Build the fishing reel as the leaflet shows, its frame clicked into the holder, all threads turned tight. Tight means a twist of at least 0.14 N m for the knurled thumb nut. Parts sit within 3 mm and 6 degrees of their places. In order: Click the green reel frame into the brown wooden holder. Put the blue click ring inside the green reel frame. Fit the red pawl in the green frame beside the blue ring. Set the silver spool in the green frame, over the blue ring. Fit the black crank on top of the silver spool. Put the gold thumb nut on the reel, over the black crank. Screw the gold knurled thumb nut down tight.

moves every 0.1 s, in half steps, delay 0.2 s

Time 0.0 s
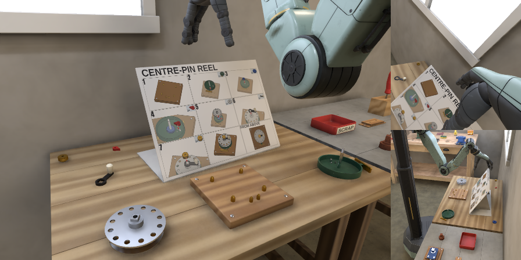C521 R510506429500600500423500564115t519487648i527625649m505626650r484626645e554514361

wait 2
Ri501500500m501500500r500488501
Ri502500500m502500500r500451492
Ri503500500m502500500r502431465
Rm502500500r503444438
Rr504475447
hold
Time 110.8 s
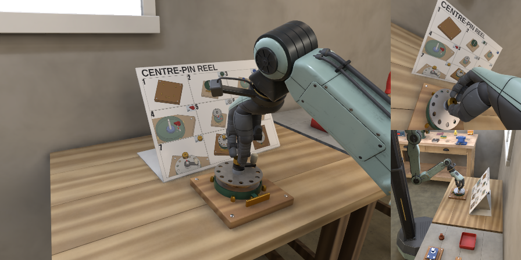C521 R528564380499600500506500600016t519538649i531573650m509574650r487549580e587546299

R499490502500474497500t503504499i500498500m499497499
R500496500500442500500i500499500
R501500498500432500500t499499500i500501500m499499499
R501498498502434501500t498498501i500501500
R500498500500436503500
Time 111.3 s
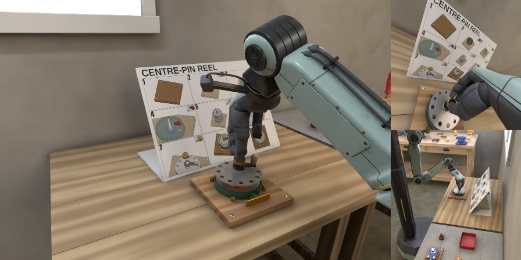C521 R528562380500600500490500600011t522542648i531572650m508572650r487549580e589546296

R500500500500438500500
R502500501500438500500m500501501
R502500501500438500500
R500502500500436500500
R500502500499432502500
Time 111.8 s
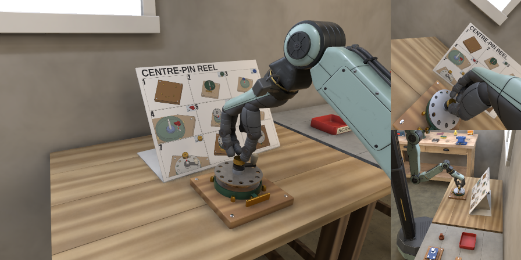C521 R528562380500600500439500579013t520540649i531573650m508572649r487549580e588546294

R500500500499426502500
R500500500500418500500
R502502501500422500500
R500508503498454499500
R500514500498494499500
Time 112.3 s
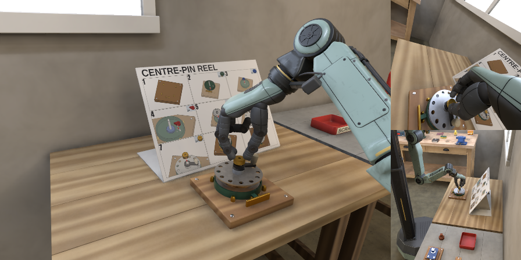C521 R528562380499600501401499514014t520540649i531573650m508573650r487549580e581546310

R500510497498538499500
R500508497498572499500
R498508499498578499500t500500499
R498508499500574500500
R498508499500572500500t502500500
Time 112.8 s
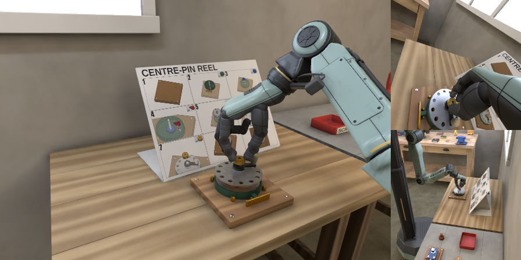C521 R529563380500600500407500536014t518540649i531573650m508573650r487549580e584546301

R500506497500568500500m501499499
R500506497502564501500
R498506499502564501500t503500500
R498506499501564498500t504501500i499500499
R498506499501564498500
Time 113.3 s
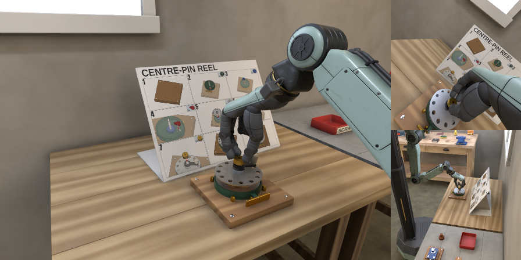C521 R529564380499600499447500585015t517539648i531573650m509573650r487549580e590545293

R498506499500566500500t504501500i499499500
R498504499500570500500t502503500i500498500r500500499
R497504500501566498500t501507498i500496499m499497499r500500497
R497496500501540498500t500506498r500500496
R500490500500510500500r500500496
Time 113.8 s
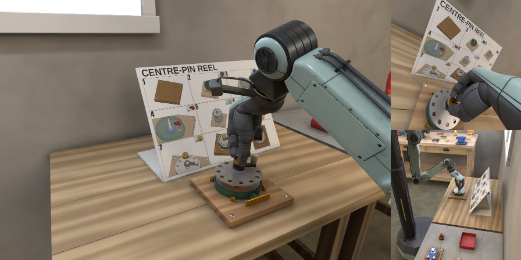C521 R529564380499600500501500600016t519538649i530574650m509573650r487549580e588546298

R500492500500472500500r500500497
R500496500500442500500t501503500r500500497
R501498498500432500500t501503500m500497499r500500497
R500498500500434500500i500499500r500501497
R497498500502438501500t500494502i500503501m500501501r500500507
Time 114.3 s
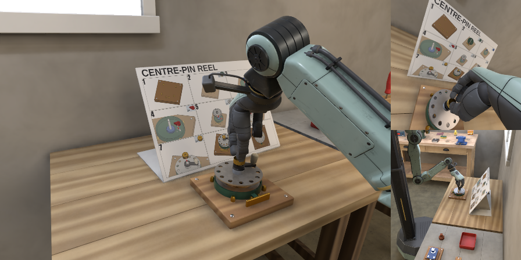C521 R528563380500600500496500600007t519544647i530570649m508572649r487549574e588546298

R498500499502438501500r500499507
R501502498500438500500r500499506
R502500501500438500500r500500502
R502500501499434502500m501502500
R500502500499430502500
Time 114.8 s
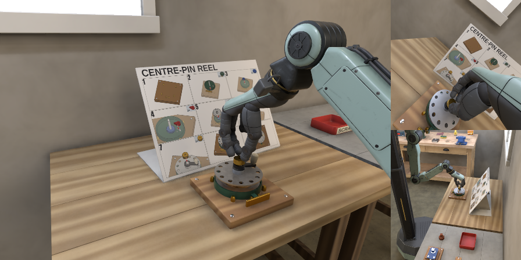C521 R528562380500600500438500579013t519540649i530573650m508572650r487548579e588546294

R500502500500426500500
R500500500500420500500
R499502502500424500500m500499500
R500508503498456499500
R500514500498498499500
